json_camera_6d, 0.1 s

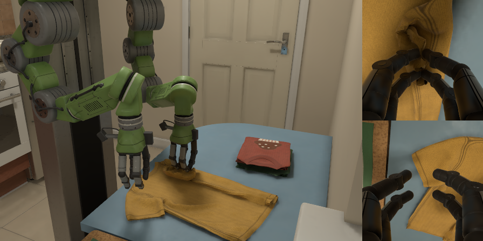R -118 155 868, 4 94 34, 14 -34 93, 29, tips 18 -23 147, 18 23 146, -18 23 147, -18 -23 146. L 9 147 1082, 0 93 36, 55 -30 78, 0, tips 18 6 148, 18 -10 148, -18 -9 148, -18 4 148. Base. Camera 574, 0 -93 -36
{"right": {"position": [-0.118, 0.155, 0.868], "rotation": [-0.989, -0.008, 0.148, 0.142, -0.341, 0.929], "gripper": 0.029, "thumb": [0.018, -0.023, 0.147], "index": [0.018, 0.023, 0.146], "middle": [-0.018, 0.023, 0.147], "ring": [-0.018, -0.023, 0.146]}, "left": {"position": [0.009, 0.147, 1.082], "rotation": [-0.838, -0.194, 0.511, 0.546, -0.303, 0.781], "gripper": 0.000, "thumb": [0.018, 0.006, 0.148], "index": [0.018, -0.010, 0.148], "middle": [-0.018, -0.009, 0.148], "ring": [-0.018, 0.004, 0.148]}, "base": [0.000, 0.000, 0.000]}

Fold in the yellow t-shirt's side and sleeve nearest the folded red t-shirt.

{"right": {"position": [-0.118, 0.155, 0.868], "rotation": [-0.989, -0.007, 0.148, 0.142, -0.341, 0.929], "gripper": 0.029, "thumb": [0.018, -0.023, 0.147], "index": [0.018, 0.023, 0.147], "middle": [-0.018, 0.023, 0.147], "ring": [-0.018, -0.022, 0.147]}, "left": {"position": [0.004, 0.143, 1.070], "rotation": [-0.837, -0.196, 0.510, 0.547, -0.313, 0.776], "gripper": 0.000, "thumb": [0.018, -0.024, 0.129], "index": [0.018, 0.032, 0.119], "middle": [-0.018, 0.031, 0.119], "ring": [-0.018, -0.037, 0.118]}, "base": [0.000, 0.000, 0.000]}
